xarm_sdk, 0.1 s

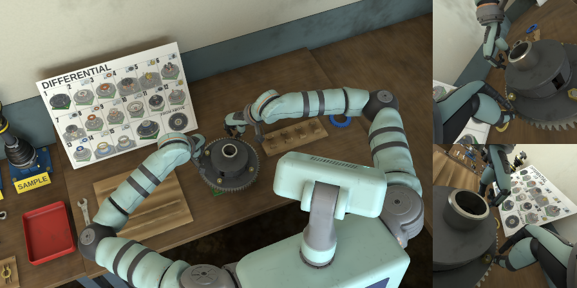R 549 -25 95, 0 0 -100, 71 70 0, 1, tips 14 29 105, 14 48 105, 5 37 63. L 522 100 93, 0 -1 -100, -70 71 0, 0, tips 13 -31 105, 13 -49 106, 6 -36 63. Base. Camera -85 269 1180, 49 -18 -85, -37 -93 -1
right.set_servo_cartesian([549.4, -25.5, 94.7, -180.0, -0.2, 134.8])
right.set_gripper_position(6)
right.move_thumb(13.5, 29.4, 104.5)
right.move_index(13.8, 48.1, 105.0)
right.move_middle(4.9, 37.0, 62.6)
left.set_servo_cartesian([521.8, 100.3, 93.0, -179.8, -0.2, -135.6])
left.set_gripper_position(0)
left.move_thumb(12.5, -30.6, 104.6)
left.move_index(13.2, -49.3, 105.5)
left.move_middle(5.6, -36.4, 62.7)
base.move(0.0, 0.0, 0.0)

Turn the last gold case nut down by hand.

right.set_servo_cartesian([551.4, -22.9, 95.5, -180.1, 0.0, 134.7])
right.set_gripper_position(0)
right.move_thumb(12.8, 30.1, 104.4)
right.move_index(13.5, 47.5, 105.0)
right.move_middle(4.9, 36.9, 63.1)
left.set_servo_cartesian([520.3, 103.3, 93.5, -179.9, -0.3, -135.6])
left.set_gripper_position(5)
left.move_thumb(13.2, -31.0, 104.6)
left.move_index(13.2, -48.3, 105.6)
left.move_middle(5.6, -36.4, 62.6)
base.move(0.1, 0.2, 0.0)
